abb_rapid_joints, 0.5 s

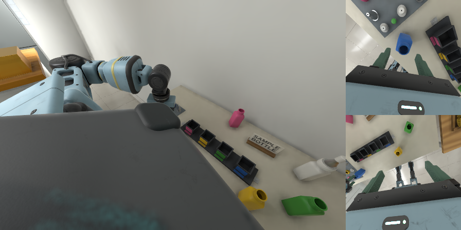R joints 128 19 -67 93 -72 116 -98, 427 -67 415, 0 0 -100, 0 -100 0, 110. L joints 129 98 -111 138 85 -90 -89, 287 410 150, -1 1 -100, 77 -64 -1, 67. Torso joints 446. Base. Head 58 47. Camera 133 68 559, 36 59 -73, 85 -52 0
T_ROB_R: MoveAbsJ [127.8,18.9,-67.5,93.4,-71.7,115.6,-98.3], vmax, fine, tool0;
T_ROB_R: g_MoveTo 110.0;
T_ROB_L: MoveAbsJ [128.9,97.9,-110.8,138.3,85.2,-89.7,-89.0], vmax, fine, tool0;
T_ROB_L: g_MoveTo 66.6;
Set_torso [445.6];
Set_base [0.0,0.0,0.0];
Set_head [58.4,46.5];

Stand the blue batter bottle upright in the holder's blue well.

T_ROB_L: MoveAbsJ [120.9,96.0,-116.7,135.4,76.1,-78.9,-90.9], vmax, fine, tool0;
Set_base [0.1,0.0,0.0];
